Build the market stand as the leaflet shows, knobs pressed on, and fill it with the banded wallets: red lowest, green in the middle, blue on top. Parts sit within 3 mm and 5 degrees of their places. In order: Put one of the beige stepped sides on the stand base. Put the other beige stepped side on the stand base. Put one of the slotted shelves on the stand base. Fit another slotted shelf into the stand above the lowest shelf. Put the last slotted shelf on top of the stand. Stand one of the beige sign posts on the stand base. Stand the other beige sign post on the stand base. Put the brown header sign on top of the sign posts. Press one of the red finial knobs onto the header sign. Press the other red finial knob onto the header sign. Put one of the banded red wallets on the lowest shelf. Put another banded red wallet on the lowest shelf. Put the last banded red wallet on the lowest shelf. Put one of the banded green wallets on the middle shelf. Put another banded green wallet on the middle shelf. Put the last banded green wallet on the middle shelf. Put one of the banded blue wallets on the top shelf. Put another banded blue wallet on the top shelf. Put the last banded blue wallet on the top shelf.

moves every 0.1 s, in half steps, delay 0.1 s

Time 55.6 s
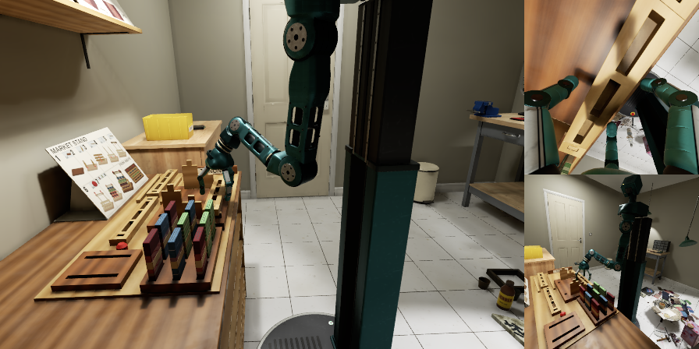C519 R460600495495600500600505502099t500438653i548528653m451528653e525567452

Rt500505500
Rt500503499
hold
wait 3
R500490500e498490502
R500476500e498474502
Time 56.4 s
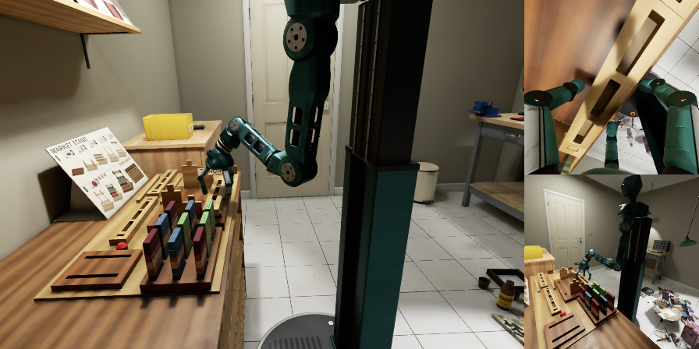C519 R460600495495600500600505502092t500446652i547527653m453527653e525567452

R500460500e498462502
R500450500e497458504
R500450500e497458504
R500458500e498458502
R500460500e500458502
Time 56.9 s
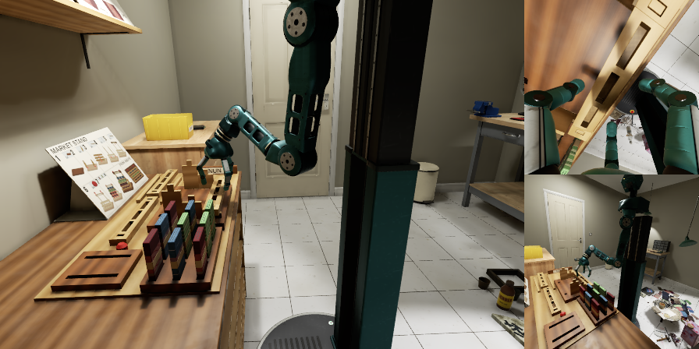C519 R460589495494600500600506502092t500446652i547527653m453527653e525558452

R500460498e500458502
R500460498e500458500
R500460500e498458502
R500462500e500458500
R500474500e502462498
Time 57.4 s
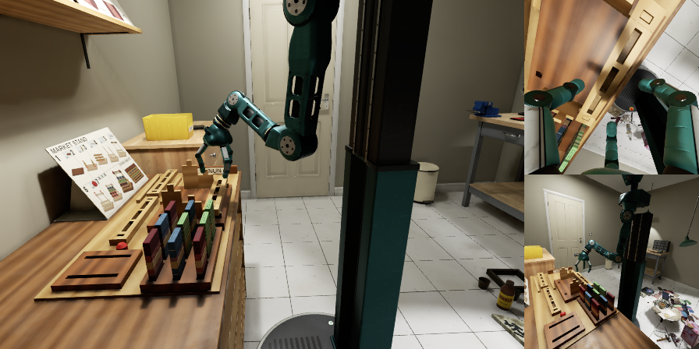C519 R460578495495600500600505502092t500446652i547527653m453527653e525546452

hold
hold
hold
hold
hold
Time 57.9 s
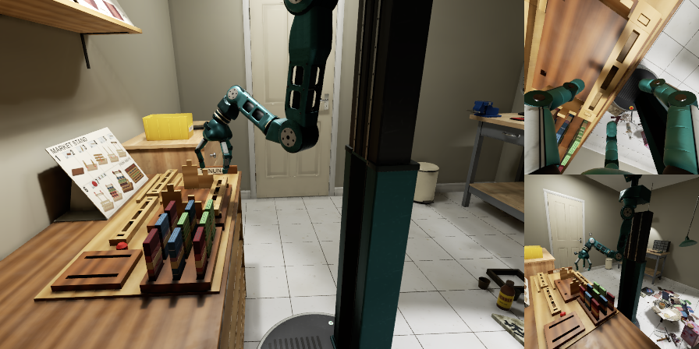C519 R460575495495600500600505502092t500446652i547527653m453527653e525542452

B500500499
B499500493
B498500483
B498500472
R502500502 B497500462
B495500452
